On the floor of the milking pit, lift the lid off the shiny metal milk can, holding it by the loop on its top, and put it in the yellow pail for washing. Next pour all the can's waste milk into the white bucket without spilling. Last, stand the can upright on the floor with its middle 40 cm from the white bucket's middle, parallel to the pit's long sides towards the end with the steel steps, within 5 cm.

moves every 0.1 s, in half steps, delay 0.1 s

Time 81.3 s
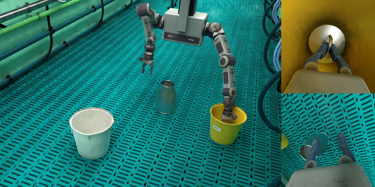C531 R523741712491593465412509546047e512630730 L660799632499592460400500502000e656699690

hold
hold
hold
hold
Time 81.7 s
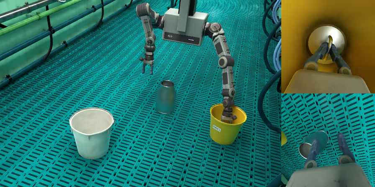C531 R523741712493594466410509544047e511630730 L660800632499591460400500502000e655701691

hold
L500500498500500500519
hold
hold
hold
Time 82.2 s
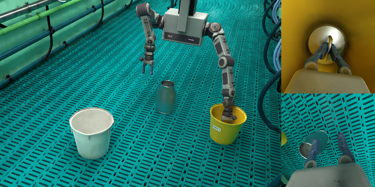C531 R523741712493594466410509544047e511630730 L660800631499592460400500502004e655701691

hold
hold
hold
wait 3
R504500501500494500500 L502492500
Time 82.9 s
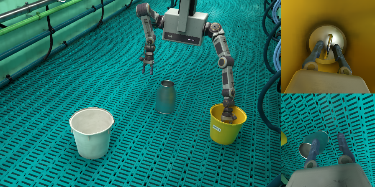C531 R523741712493594466410509544047e511630730 L660800631499591460400500502025e655701691

R511500502502488500497 L502480500
R522502506506478499500 L502456500
R532504508507468496500 L502430500
R543504512509460494500 L502400498
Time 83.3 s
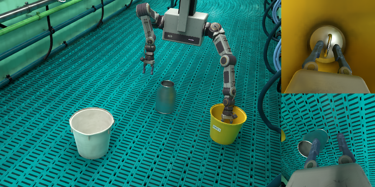C531 R525741713495594467408508537044e511630731 L660796631499591459400500502025e657697689

R550504515511454492500 L500378500500500500500
R552504516511450492500 L498362500
R553504518508448490500 L498352502
R554504518506446491500e491506498 L498348502e561376521
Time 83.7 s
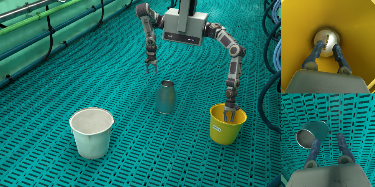C531 R533742715506596472402510514044e511631731 L661777631500591459400500501025e667678685

R554504518506446489497 L498346502
R554504518504448487500 L498346502
R556504515503448485500 L498348502
R556504517501448485500 L498358502
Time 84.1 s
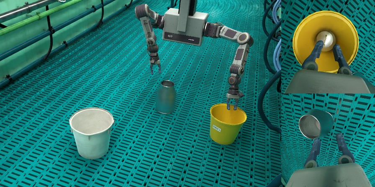C531 R541743718519596479402516486041e509632730 L660753631499591459400500502025e677659689

R558504517499448484500 L500374500
R560502517497448482500 L500400500
R562502514495450483500 L500428498
R562506514494450481500 L500458500
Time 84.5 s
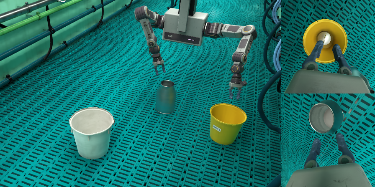C531 R551743720532594486412524459041e509635729 L660734631499591459400500502025e683649696

R562510512492454481500
R557522509493460483500
R547532509495468487500
R532540506496478491500
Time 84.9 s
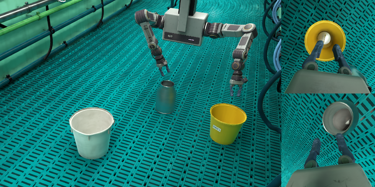C531 R560745722543590492427529438041e510640726 L660730631499591459400500502025e684647697

R519538504
R507528503
hold
R500506500
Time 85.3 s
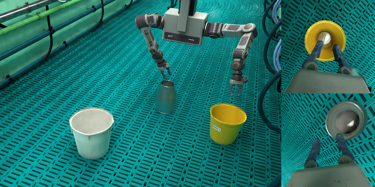C531 R563751723547588494433531432041e511647723 L660730631499591459400500502025e683647697

hold
hold
hold
R507514496
R515532493
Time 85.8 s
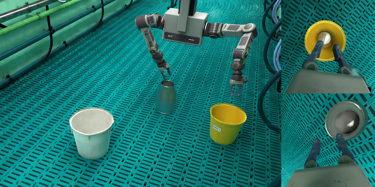C531 R563751723547588494433531432041e511648723 L660730631499591459400500502025e683647697

R529556490
R541574490
R544578493
R540572496
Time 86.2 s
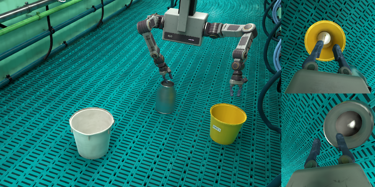C531 R568760721547588494433531432041e514655720 L660730631499591459400500502025e683647697

R530556498
R520538498
R510522498
hold
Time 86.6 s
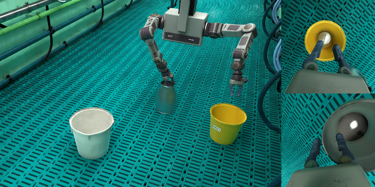C531 R572769721547588494433531432041e519666718 L660730631499591459400500502025e683647697

R502504500
R500500500500500500460
hold
hold
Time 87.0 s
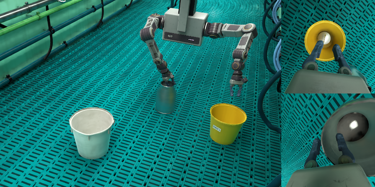C531 R573770721547588494433531432040e519667718 L660730631499591459400500502025e683647697

hold
hold
hold
hold
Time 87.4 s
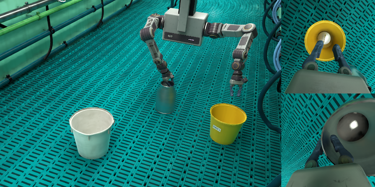C531 R573770721547588494433531432009e519667718 L660730631499591459400500502025e683647697

hold
hold
hold
hold
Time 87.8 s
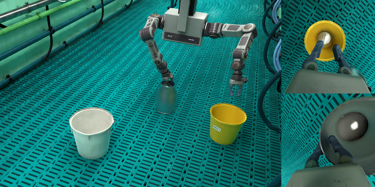C531 R572770721547588494433531433005e519667718 L660730631499591459400500502025e683647697

hold
hold
hold
R502494498498498498500
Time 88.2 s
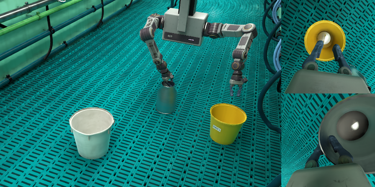C531 R572770721547588495433532433004e519667718 L660730631499591459400500502025e683647697

R501486496502498498500
R498476492505498493500
R494462489508500490500
R487450486510500488500
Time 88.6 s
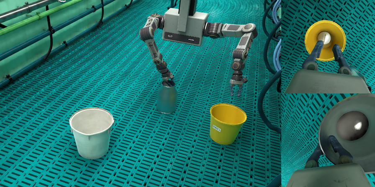C531 R573768721549587498435535433004e519666718 L661730632499591459400500502025e683647697

R483432485511502486500
R484416481515502485500
R488402478515502483500
R491392477515502483500
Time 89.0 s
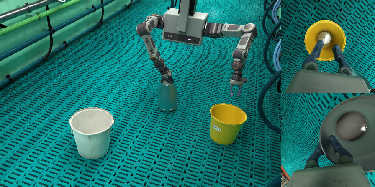C531 R571758719556583504437546437004e513659719 L660730632499591459400500502025e684647697

R493382477513502483500
R499374476511504486500e465420540
R503366473510504488500
R508362470508504488500
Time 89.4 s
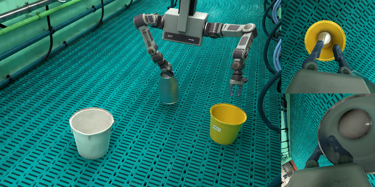C531 R570741715563577510440556443003e508647724 L660730631499591459400500502025e683647697

R512358467506504491500
R517356462504506491500
R520356457504506491500
R523362451504508491500
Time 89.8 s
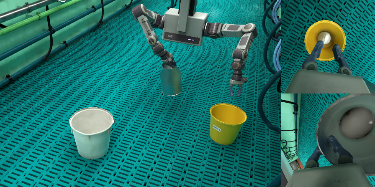C531 R572719710567573512442562447003e505634732 L660730631499591459400500502025e684647697

R526370446506508489500
R528384444504508489500
R526398446504508489500
R523416451502506491500
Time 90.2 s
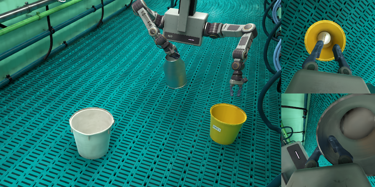C531 R576700702571569512443567453003e504627737 L660730632499591459400500502025e684647697

R518432458503506493500
R515450464501506494500
R511466471501504496500
R506478480
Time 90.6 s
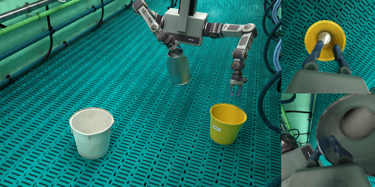C531 R579690696574567511444570456003e505626737 L660730632499591459400500502025e683647697

hold
R501492496
hold
hold
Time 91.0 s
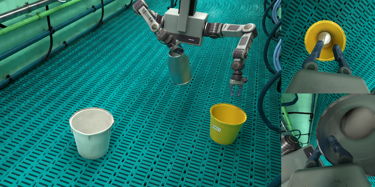C531 R580688694574566511444571457003e506626736 L660730632499591459400500502025e683647697

hold
R498494498498500498500 B504499499
B511497497
B520494494
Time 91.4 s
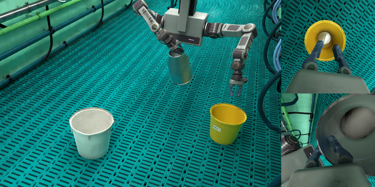C531 R579689694575566511444571457003e505626736 L660730631499591460400500502025e683647697

B528492491
B536490488
B543488486
B549486484
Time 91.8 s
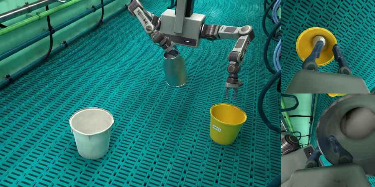C531 R569688684575566509443571458003e498626729 L648730619498591459400500505025e675647686

B555485483
R495494495 B560483481
L497498494 B564482480
B567481479
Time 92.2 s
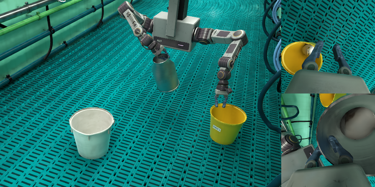C531 R550689665575566505441571461003e482626715 L626730596496591460400500510025e657647663

B569480478
B570479478
B570479478
B570480478
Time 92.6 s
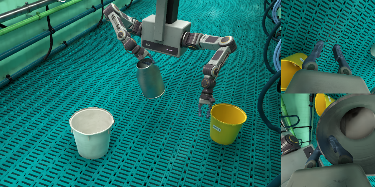C531 R525688644575566500439571465003e461626698 L596730570494591460401500516025e632647635

B568481478
B565481479
B561482480
B557484482
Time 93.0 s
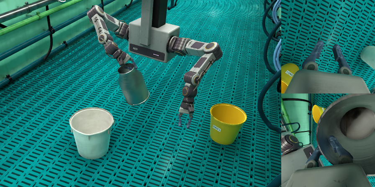C531 R500688624575566495436571469003e439626683 L566730546491591460402500522025e605647609

B551486484
B545487486
B538489488
B531491490
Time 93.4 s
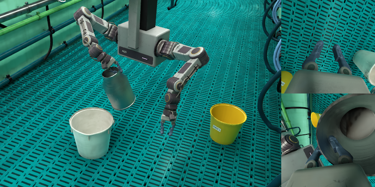C531 R480688611575566492435570472003e421626672 L543730530489591461404500527025e584647590

B523494493
B515496495
hold
hold
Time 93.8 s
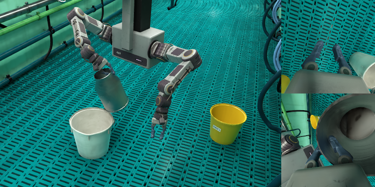C531 R471688606575566490434570473003e412626667 L532730523488591461404500529025e573647581

hold
hold
hold
hold
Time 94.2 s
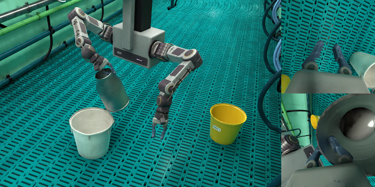C531 R473689607575566491435571473003e412626667 L534730524488591461404500529025e573647581

R495494495499502496500
R497496496502502491500
R495494493507504482500
R491494485509508476500
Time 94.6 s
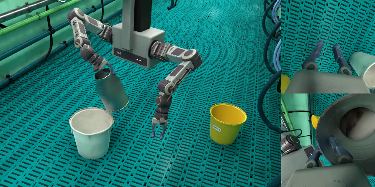C531 R472689606577564491436573474003e412627667 L533730524488591461404500529025e573647581

R486494480510510467500
R485494476510512459500
R486494478513514455500
R486496478515514452500
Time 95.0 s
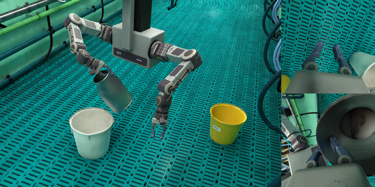C531 R471688603587549490450585482003e406635666 L533730524488591461404500529025e573647581

R484502479515514450500
R482510479513514451500
R482520479512514449500
R482530481512514449500
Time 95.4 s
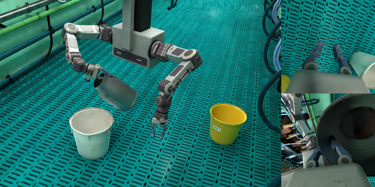C531 R468689600596526486473596492003e400650665 L533730524488591461404500529025e573647581

R482540483510514449500
R485544485511514451500
R485544485509512451500
R485542487507512454500
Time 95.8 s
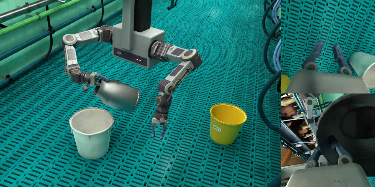C531 R466696598598501480499600499003e399668665 L533730524488591461404500529025e573647581

R486538489506510458500
R488534490505510462500
R490526492506506466500
R490520492504506469500
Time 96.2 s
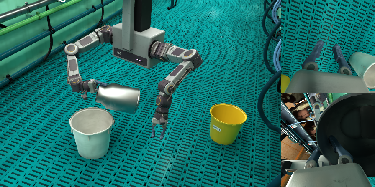C531 R463702596595482474519598502003e401684667 L533730524488591461404500529025e573647581

R491516494502506471500
R491514494501504473500
R489512494501504473500
R485510495503502473500
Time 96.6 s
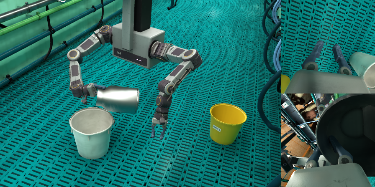C531 R462706595592471472531595503003e405693668 L533730524488591461404500529025e573647581

R483508495503502473500
R481504498501502473500
R481502496501502473500
R481500496501500473500
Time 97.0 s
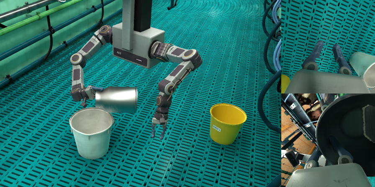C531 R458708595588462471541591504003e409700669 L533730524488591461404500529025e573647581

R481498496502500471500
R481496496502500471500
R481494496502502471500
R479492496501502473500
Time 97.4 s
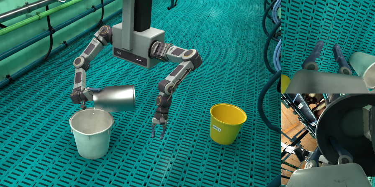C531 R455709594583453470551586505003e414706669 L533730524488591461404500529025e573647581

R479490496501500473500
R479490496501500473500
R479488496502500471500
R479488496502502471500
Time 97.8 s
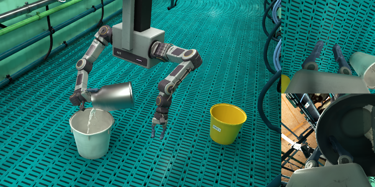C531 R451708594578445470559580506003e418709669 L533730524488591461404500529025e573647581

R479486496502500471500
R478486494501500473500
R478486494501500473500
R478484494501502473500
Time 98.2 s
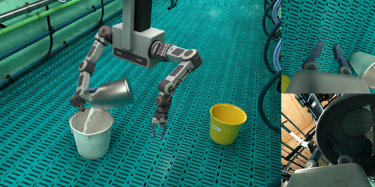C531 R448707594571436469569573507003e422712669 L533730524488591461404500529025e573647581

R478484494503500473500
R477484496503500473500
R477486496501500473500
R477486496501502475500
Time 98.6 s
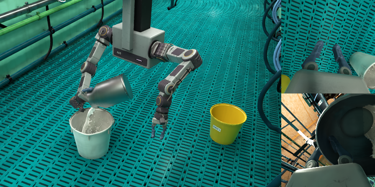C531 R444705593563429468576564507003e425714669 L533730524488591461404500529025e573647581

R481486496502500477500
R483486497502500479500
R487490496500500482500
R491492498499500484500
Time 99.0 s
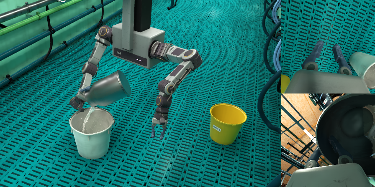C531 R441704593556424467582557508003e427715669 L533730524488591461404500529025e573647581

R495492497500500488500
hold
R500494498500500490500
R500494498500500490500
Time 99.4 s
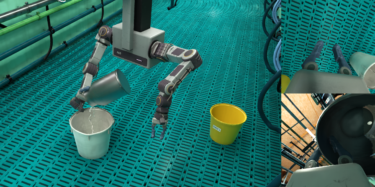C531 R440704593553422467584554508003e428715669 L533730524488591461404500529025e573647581

hold
R500494498500500490500
R500496498500500490500
hold
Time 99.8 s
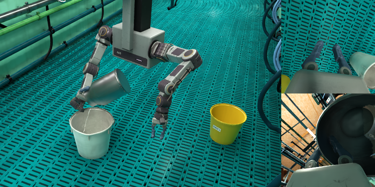C531 R440704593552421467585553508003e428715669 L533730524488591461404500529025e573647581

hold
hold
R500494498500500492500
hold
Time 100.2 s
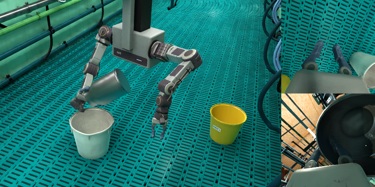C531 R440704593552421467585552508003e429716669 L533730524488591461404500529025e573647581

hold
hold
hold
hold
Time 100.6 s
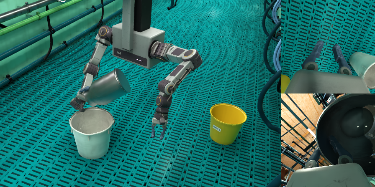C531 R440704593551421467585552508003e429716669 L533730524488591461404500529025e573647581

hold
R501492496
hold
hold
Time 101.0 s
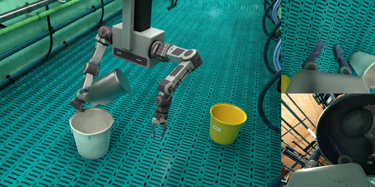C531 R440704593551421467585552508003e429716669 L533730524488591461404500529025e573647581

hold
hold
hold
hold
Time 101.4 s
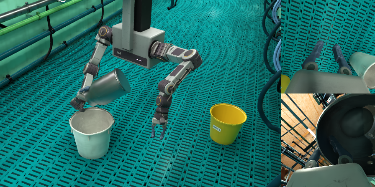C531 R440704593551421467585552508003e429716669 L533730524488591461404500529025e573647581

R504498499499500496500
R510500500498500502500
R523504502498500513500
R533508502498500521500
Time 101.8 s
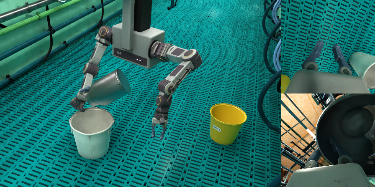C531 R441704593554422467584554508003e429716669 L533730524488591461404500529025e573647581

R543510502496500529500
R551512502495500536500
R556510505494498540500
R560504504494498542500
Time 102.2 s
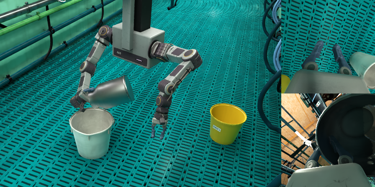C531 R448707593568435468570571506003e424713670 L533730524488591461404500529025e573647581

R558496507494498544500
R554488508494498544500
R538478509494498544500
R518470511496500544500
